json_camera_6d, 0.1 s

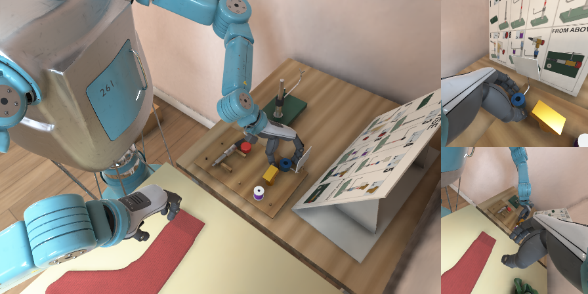R -120 142 570, 7 60 79, 65 -63 42, 41, tips 15 19 124, 24 74 126, 6 75 125. L 176 42 833, 20 85 49, -94 31 -16, 44, tips 15 -17 124, 24 -77 125, 6 -76 125. Base. Camera 1507, -7 -60 -79
{"right": {"position": [-0.120, 0.142, 0.570], "rotation": [-0.758, -0.486, 0.435, 0.648, -0.632, 0.424], "gripper": 0.041, "thumb": [0.015, 0.019, 0.124], "index": [0.024, 0.074, 0.126], "middle": [0.006, 0.075, 0.125]}, "left": {"position": [0.176, 0.042, 0.833], "rotation": [0.289, 0.426, -0.857, -0.936, 0.312, -0.161], "gripper": 0.044, "thumb": [0.015, -0.017, 0.124], "index": [0.024, -0.077, 0.125], "middle": [0.006, -0.076, 0.125]}, "base": [0.000, 0.000, 0.000]}

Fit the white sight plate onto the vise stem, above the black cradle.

{"right": {"position": [-0.120, 0.142, 0.570], "rotation": [-0.757, -0.488, 0.435, 0.650, -0.631, 0.424], "gripper": 0.041, "thumb": [0.015, 0.019, 0.124], "index": [0.024, 0.074, 0.126], "middle": [0.006, 0.074, 0.125]}, "left": {"position": [0.176, 0.042, 0.833], "rotation": [0.289, 0.425, -0.858, -0.937, 0.311, -0.161], "gripper": 0.043, "thumb": [0.015, -0.020, 0.124], "index": [0.024, -0.074, 0.125], "middle": [0.006, -0.074, 0.125]}, "base": [0.000, 0.000, 0.000]}
